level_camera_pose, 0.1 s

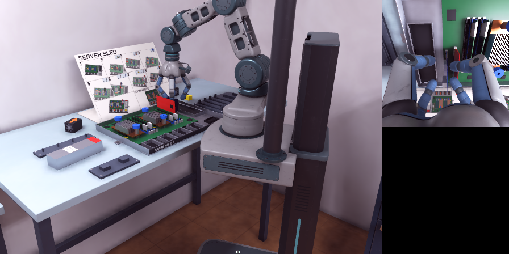R -80 501 1521, -1 100 0, -100 -1 0, 51, tips 0 -43 157, 26 0 153, 0 27 153, -42 0 157. Base. Camera 584, 0 39 92, 100 0 0
R480625630499600500400499500051t500500500i500500500m500500500r500500500 B500500500

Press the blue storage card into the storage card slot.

R478626628499600500400499498070t500505500i526500505m500525505r504500501
